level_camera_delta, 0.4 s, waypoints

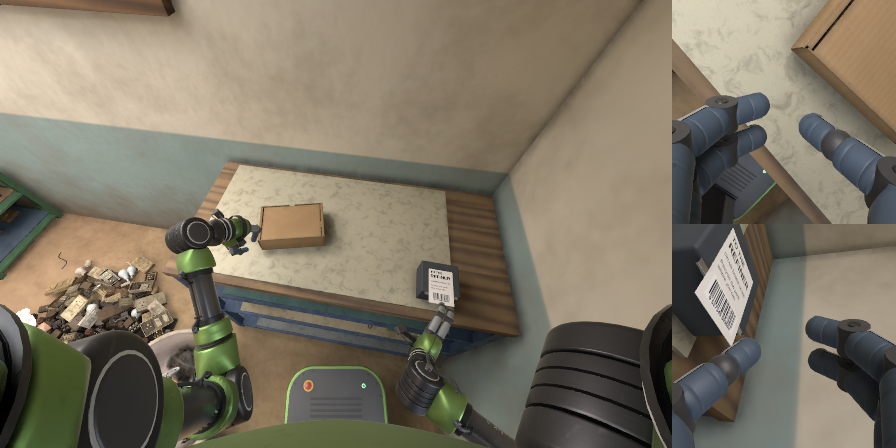R 286 719 191, 57 17 80, 12 -98 12, 29, tips 0 -24 145, 12 22 146, -12 23 146. L -272 698 400, 0 97 26, 76 -16 62, 19, tips 0 18 145, 12 -18 146, -12 -18 147. Base. Head 0 56. Camera 1740, 0 83 56, 100 0 0

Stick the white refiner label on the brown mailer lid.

R501575500502496495501t500500500i500500500m500500500 L500500500500500500501t500499500i500500500m500500499 B500500501 E501500
